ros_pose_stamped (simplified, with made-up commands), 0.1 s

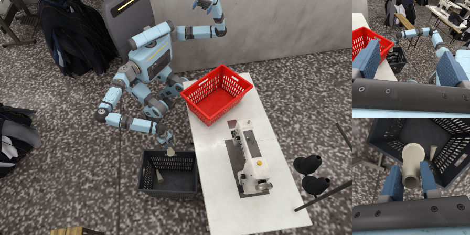R 611 -504 699, 33 -8 -94, -25 -97 0, 29. L 397 211 1309, 19 -98 -7, -98 -19 11, 94. Camera 1180 -960 2165, -38 39 -84, 79 61 -8
right_pose: {position: {x: 0.6110, y: -0.5039, z: 0.6995}, orientation: {x: 0.977, y: -0.123, z: 0.174, w: 0.020}}
right_gripper: {position: 0.0294}
left_pose: {position: {x: 0.3974, y: 0.2113, z: 1.3088}, orientation: {x: 0.588, y: -0.435, z: 0.502, w: 0.462}}
left_gripper: {position: 0.0940}

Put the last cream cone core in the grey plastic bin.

right_pose: {position: {x: 0.6091, y: -0.5233, z: 0.6508}, orientation: {x: 0.975, y: -0.145, z: 0.169, w: 0.024}}
right_gripper: {position: 0.0269}
left_pose: {position: {x: 0.3975, y: 0.2111, z: 1.3092}, orientation: {x: 0.588, y: -0.435, z: 0.501, w: 0.462}}
